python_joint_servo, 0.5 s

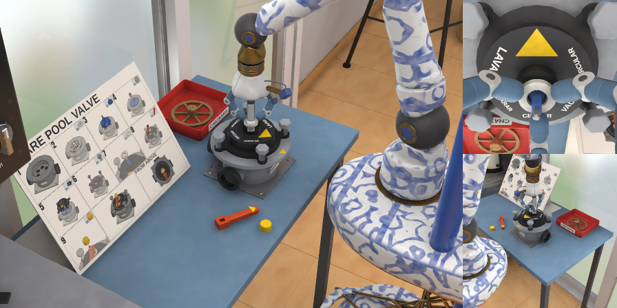R joints 19 16 32 115 -11 53 -41, 446 57 145, -1 0 -100, 52 86 -1, 28, tips 0 -24 132, 18 9 133, -19 10 132. Torso joints 491. Base. Camera -188 1262 1195, 38 -66 -64, -87 -49 0
arm.servo_j([0.335, 0.275, 0.553, 2.004, -0.183, 0.917, -0.715])
arm.gripper.move(0.028)
arm.move_thumb(0.000, -0.024, 0.132)
arm.move_index(0.018, 0.009, 0.133)
arm.move_middle(-0.019, 0.010, 0.132)
torso.move(0.491)
base.move(0.000, 0.000, 0.000)

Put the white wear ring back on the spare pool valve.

arm.servo_j([0.329, 0.288, 0.549, 2.011, -0.193, 0.898, -0.706])
arm.gripper.move(0.012)
arm.move_thumb(0.000, -0.018, 0.130)
arm.move_index(0.010, 0.005, 0.128)
arm.move_middle(-0.012, 0.006, 0.128)
